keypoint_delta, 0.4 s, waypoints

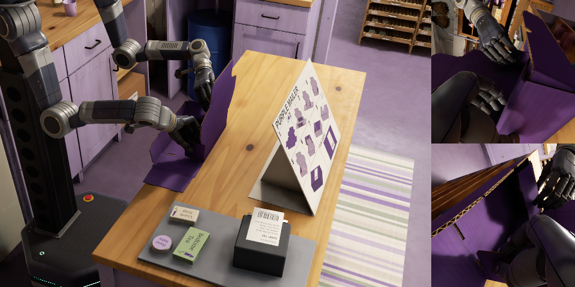R -41 864 1167, 51 86 -10, 19 0 98, 0, tips 16 39 124, 20 52 126, 4 50 125, -12 47 120, -28 49 110. L 22 841 1359, 47 73 -49, 31 38 87, 43, tips 15 -18 125, 21 -76 125, 4 -75 125, -12 -76 122, -27 -78 109. Base. Camera 1810, 2 59 81, 100 -4 0

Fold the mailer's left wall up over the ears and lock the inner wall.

R500500500501500501501500501t500528486i499479490m500496498r500498499l500500500 L495506494509494508512504513t500500500i501503500m500499500r500500500l500499500 B500500500
